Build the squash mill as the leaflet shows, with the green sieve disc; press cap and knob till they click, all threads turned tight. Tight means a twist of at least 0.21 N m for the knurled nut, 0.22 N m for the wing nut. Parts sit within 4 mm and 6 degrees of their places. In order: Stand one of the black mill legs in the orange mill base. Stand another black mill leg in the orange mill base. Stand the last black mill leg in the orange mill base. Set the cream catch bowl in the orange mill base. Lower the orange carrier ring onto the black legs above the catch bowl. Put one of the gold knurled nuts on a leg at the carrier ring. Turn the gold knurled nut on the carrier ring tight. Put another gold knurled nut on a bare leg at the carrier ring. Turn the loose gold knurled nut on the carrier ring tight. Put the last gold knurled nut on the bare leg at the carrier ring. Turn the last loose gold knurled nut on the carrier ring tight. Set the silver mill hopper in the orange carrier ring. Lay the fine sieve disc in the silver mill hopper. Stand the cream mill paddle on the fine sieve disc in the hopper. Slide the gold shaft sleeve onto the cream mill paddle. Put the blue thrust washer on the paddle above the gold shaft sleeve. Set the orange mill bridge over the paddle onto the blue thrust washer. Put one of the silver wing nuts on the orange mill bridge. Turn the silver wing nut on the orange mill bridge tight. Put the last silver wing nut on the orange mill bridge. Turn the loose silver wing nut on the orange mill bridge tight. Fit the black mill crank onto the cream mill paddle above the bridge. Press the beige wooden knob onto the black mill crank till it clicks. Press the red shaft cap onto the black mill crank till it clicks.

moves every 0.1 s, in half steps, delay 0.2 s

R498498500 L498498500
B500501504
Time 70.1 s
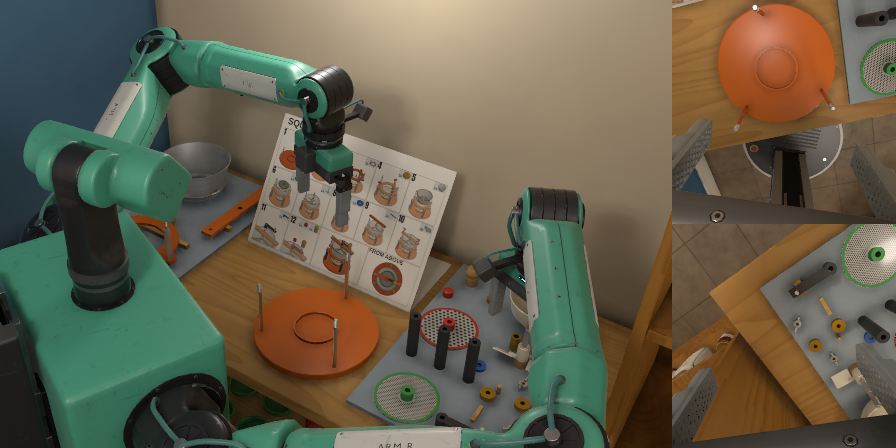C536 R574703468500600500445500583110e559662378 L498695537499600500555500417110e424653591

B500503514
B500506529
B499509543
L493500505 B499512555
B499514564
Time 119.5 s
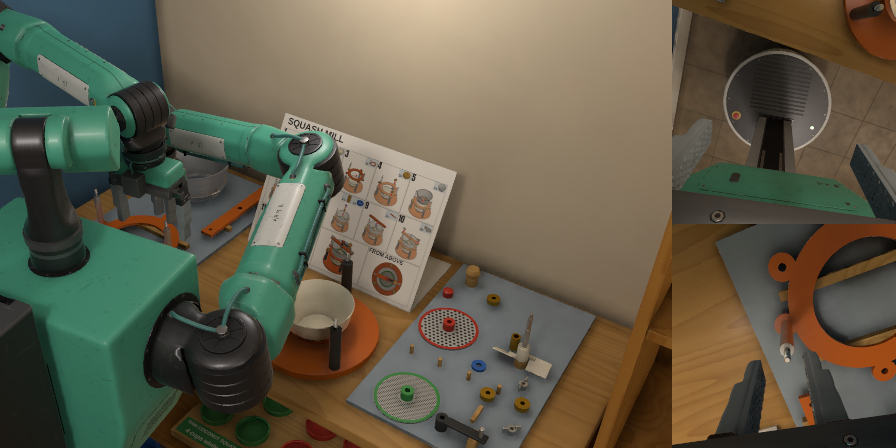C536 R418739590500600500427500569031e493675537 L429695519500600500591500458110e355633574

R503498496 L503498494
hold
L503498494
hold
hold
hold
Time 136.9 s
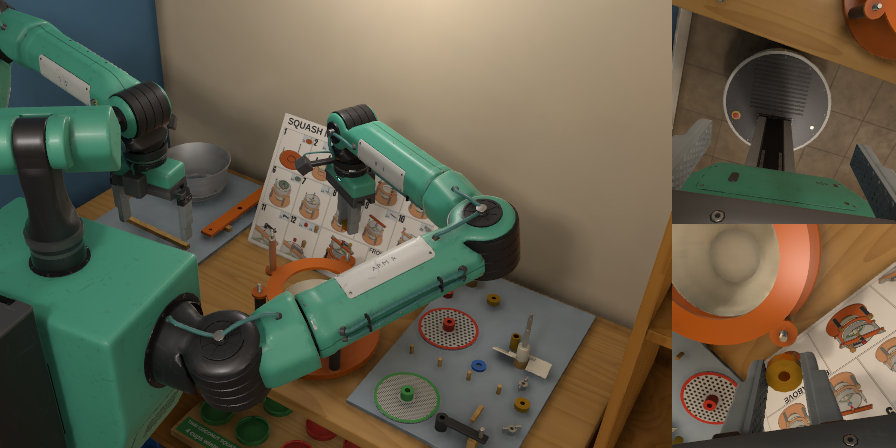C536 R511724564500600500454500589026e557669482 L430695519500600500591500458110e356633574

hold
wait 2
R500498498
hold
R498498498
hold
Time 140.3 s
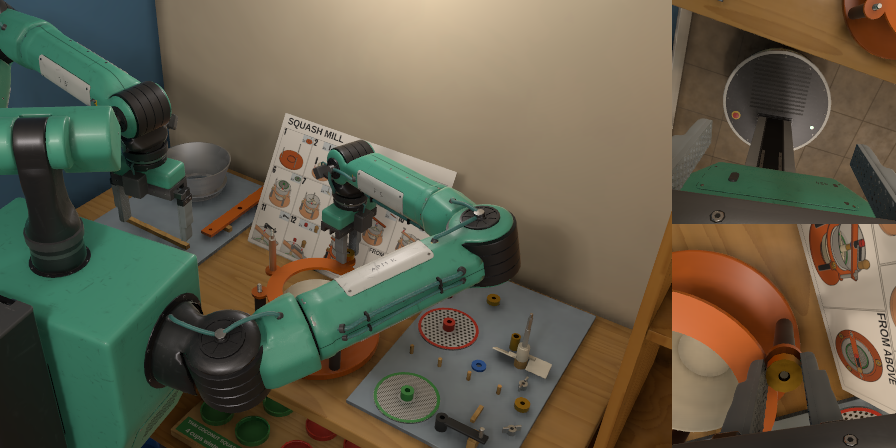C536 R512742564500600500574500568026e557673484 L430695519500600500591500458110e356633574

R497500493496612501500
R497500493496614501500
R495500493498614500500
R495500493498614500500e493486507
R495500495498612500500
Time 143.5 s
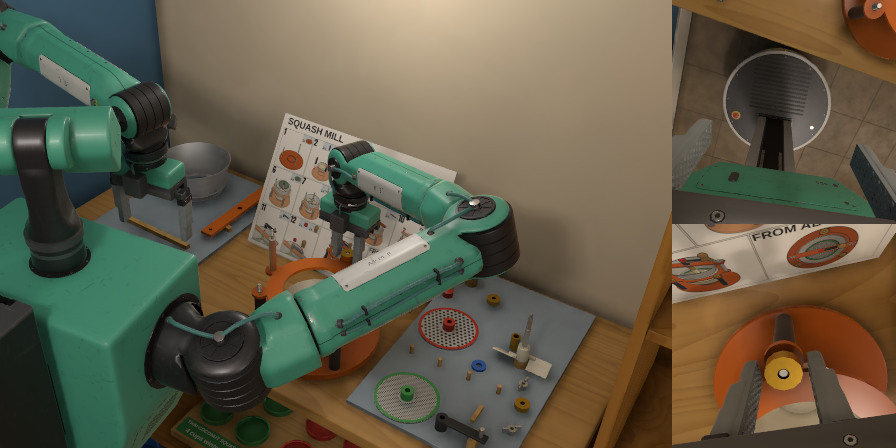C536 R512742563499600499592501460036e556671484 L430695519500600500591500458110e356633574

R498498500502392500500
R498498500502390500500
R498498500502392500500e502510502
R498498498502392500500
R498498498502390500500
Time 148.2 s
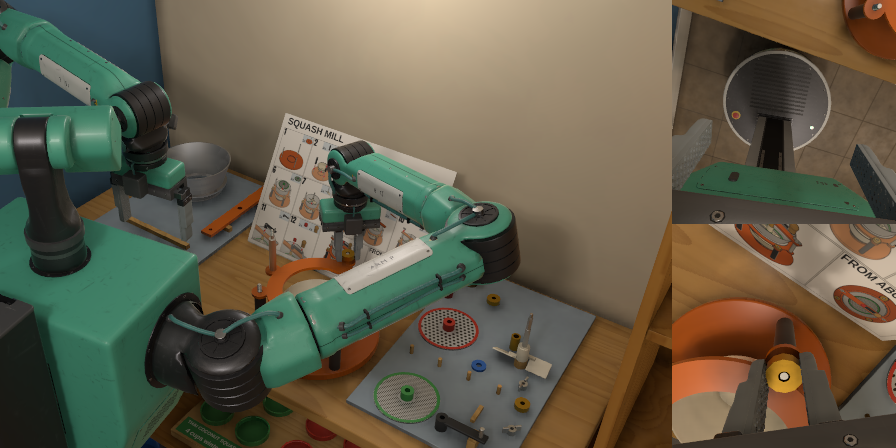C536 R512743564500600500600500498025e556671484 L430695519500600500591500458110e356633574

R495496495498610502500
R495496495498610502500e493486505
R495496495498608502500
R495496495496610499500
R495496495496610501500
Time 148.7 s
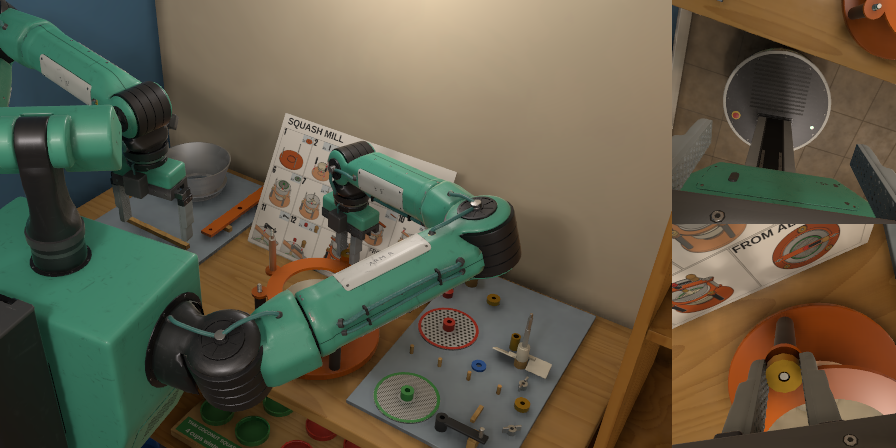C536 R512743564499600500554501416025e555668484 L430695519500600500591500458110e356633574

R495496495496610501500e493484507
R495496495498610502500
R495496495498610502500
R494496497496602501512
R494496497496568501500
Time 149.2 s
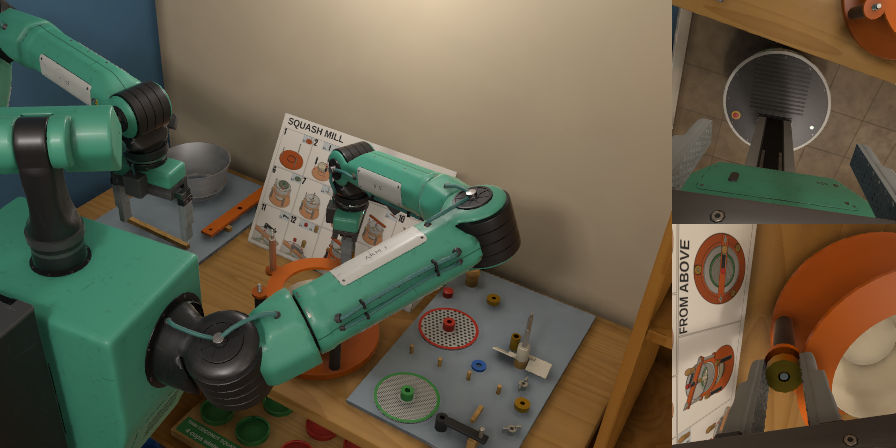C536 R512743564499600501469500405025e555664484 L430695519500600500591500458110e356632574

hold
R498498498500504500500
hold
hold
hold
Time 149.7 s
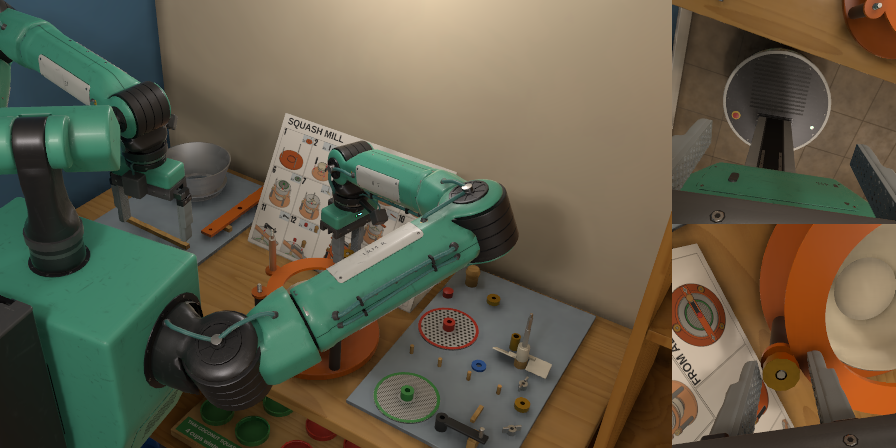C536 R511742563499600500428499431037e554663484 L429695519500600500591500458110e356633574

R498498500500456500500e499504504
R498498500500412500500
R498498498502392500500
R498498498502392500500
R498498498502390500500e504514501
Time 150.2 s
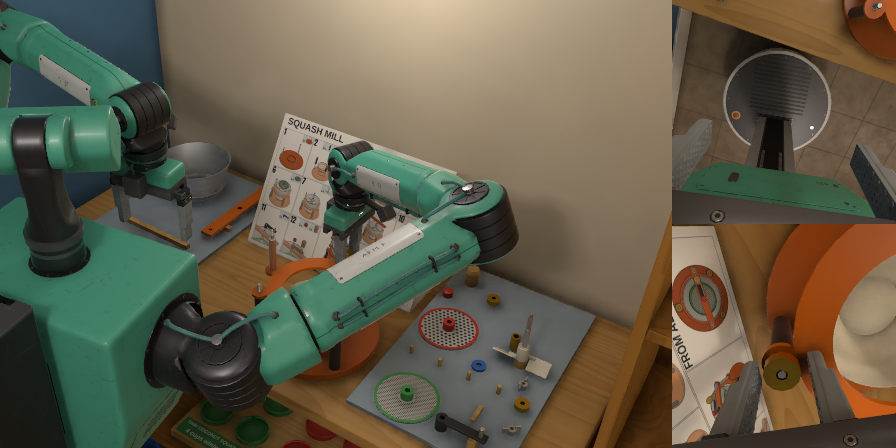C536 R511742563499600499460499408037e554665484 L430695519500600500591500458110e356633574

R498498500500390500500
R498498500502390500500
R498498500502390500500
R498498498502390500500e501512504
R498498498502390500500
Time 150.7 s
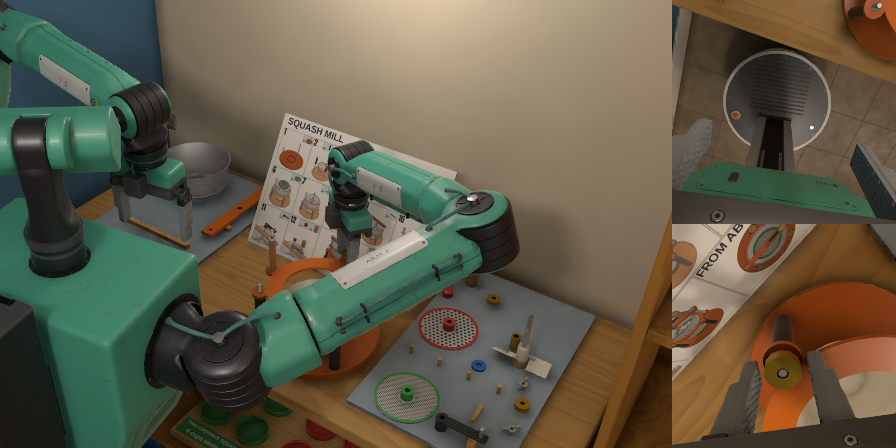C536 R511742563499600499545500411037e555668484 L430695519500600500591500458110e356633574

R498498498502392500500
R498498498500392500500
R498498500500390500500e498510508
R498498500502390500500
R496498499502392500500
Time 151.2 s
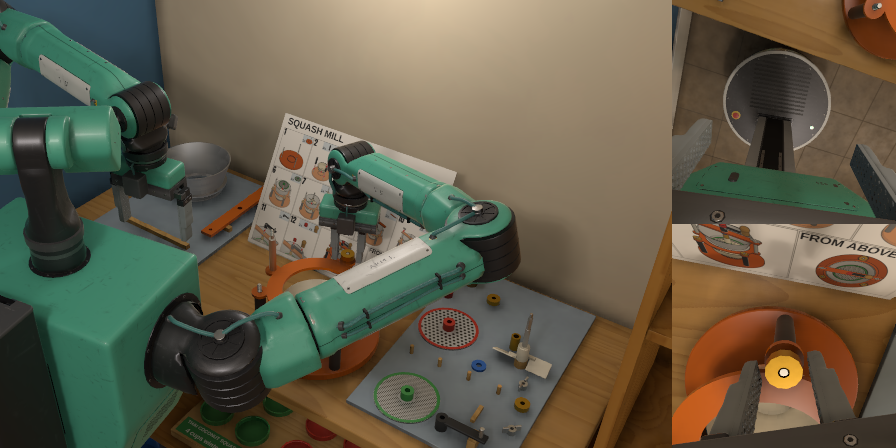C536 R512742563500600499600500498037e556672484 L430695519500600500591500458110e356633574

R496498497502392500500
R498498498502390500500e502510500
R500498500502390500500
R498498500500390500500
R498498500500390500500e499510506
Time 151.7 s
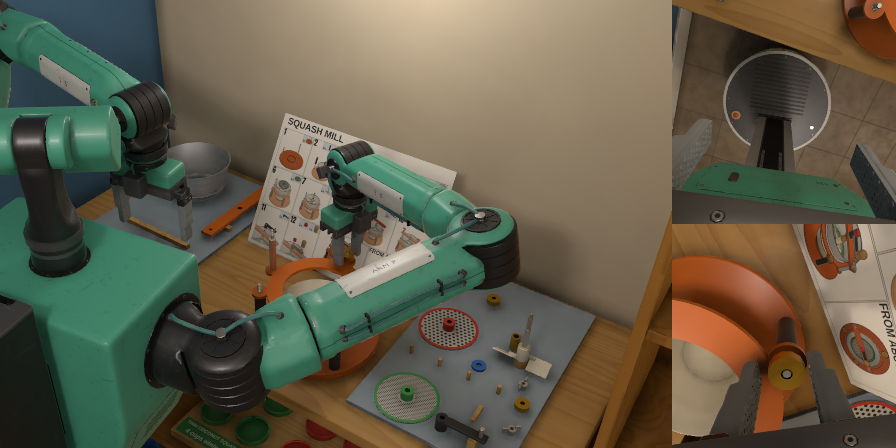C536 R511742563500600500565500576037e557674484 L430695519500600500591500458110e356633574

R498498500502392500500
R498498498502390500500
R496498497500392500500e502508500
R496498497500390500500
R498498500502392500500
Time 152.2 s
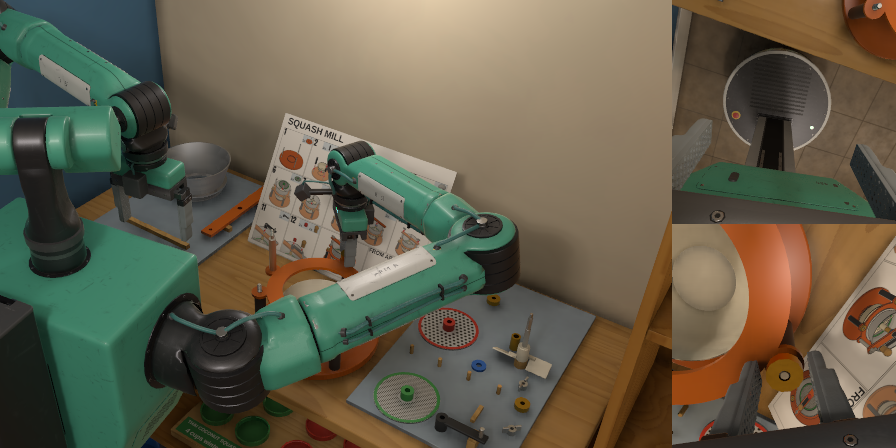C536 R512742563500600500464500593037e558677483 L430695519500600500591500458110e356633574

R498500500502390500500e499508504
R498498500502390500500
R496496497500390500500
R498498498500390500500
R498498498500398500500e499506504
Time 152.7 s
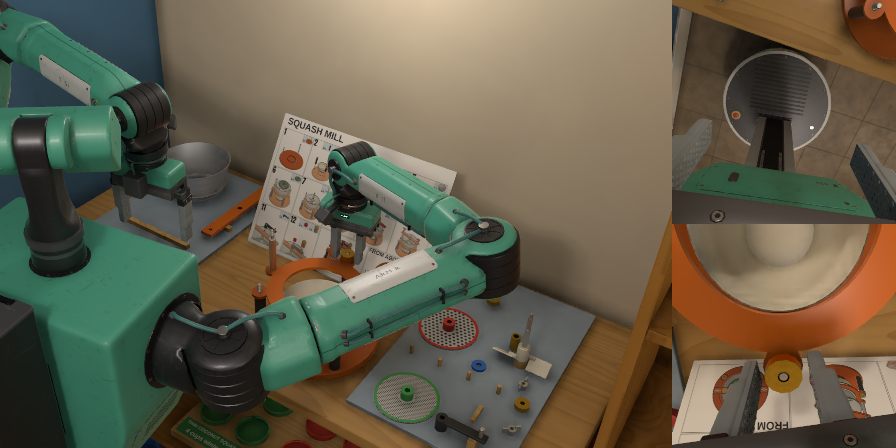C536 R511743563499600500405499532037e558679483 L430695519500600500591500458110e356633574

R498498500502434500500
R498496500502474500500
hold
R496498497500500500463
hold
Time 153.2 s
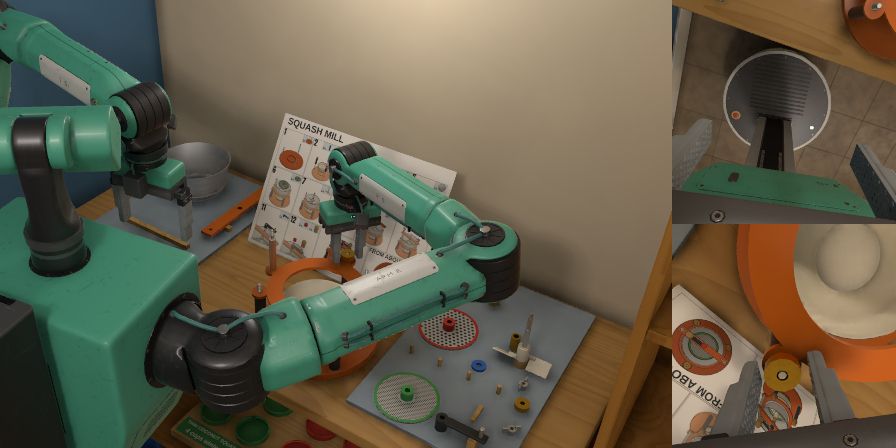C536 R511742563499600500407499464037e559680483 L430695519500600500591500458110e356633574

hold
hold
hold
hold
R494498497498544500500
R494498497498588500500
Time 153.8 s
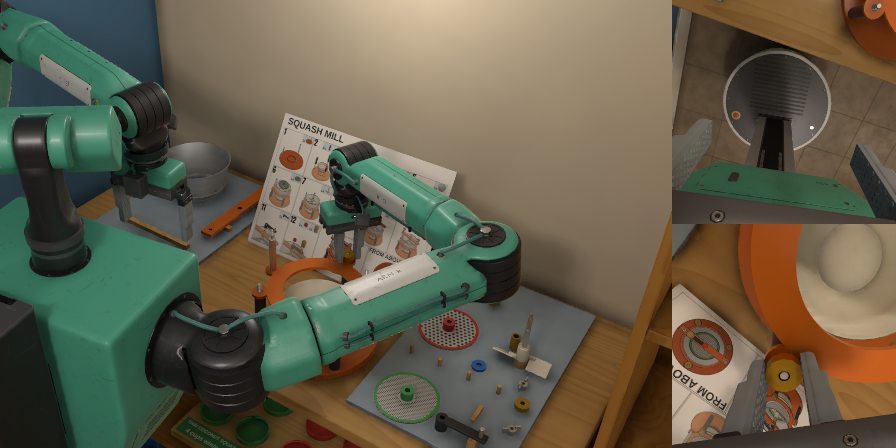C536 R512742563499600500407499464026e559680483 L430695519500600500591500458110e356633574

R496498497498610500500e497494504
R496498497498610500500
R496498497498610500500e495490507
R496498497498610500500
R496498497498610500500
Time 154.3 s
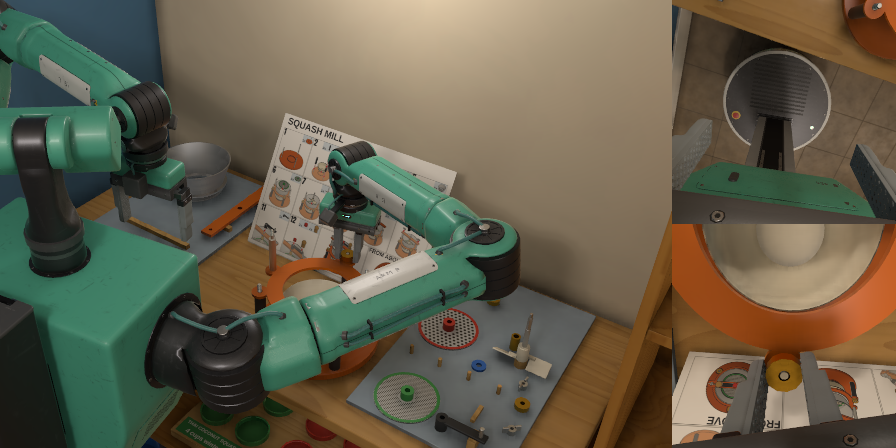C536 R512742563499600500408499540026e558679483 L430695519500600500591500458110e356633574

R496498497498608500500e497492504
R496498497498610500500
R498498498498610500500
R498498498498610500500e498490502
R499498496498610500500
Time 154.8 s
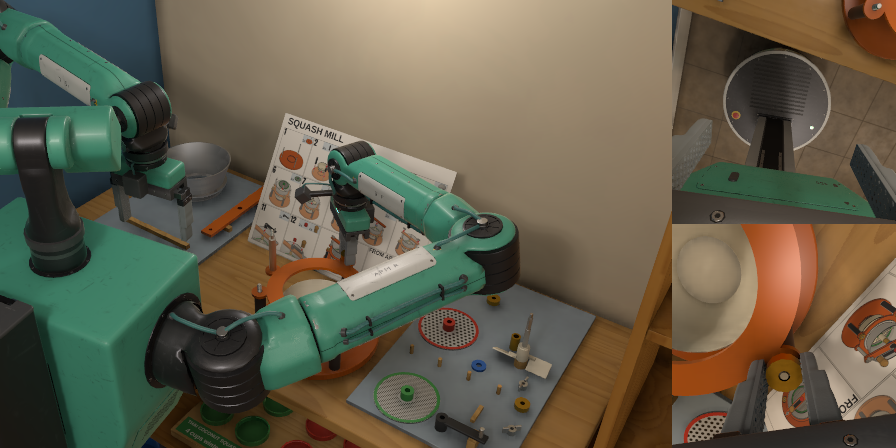C536 R511742564499600500482500598026e558677483 L430695519500600500591500458110e356633574

R499498496498610498500
R499498496498610500500e495490505
R499498496498610500500
R497498493498610500500
R497498495496610499500
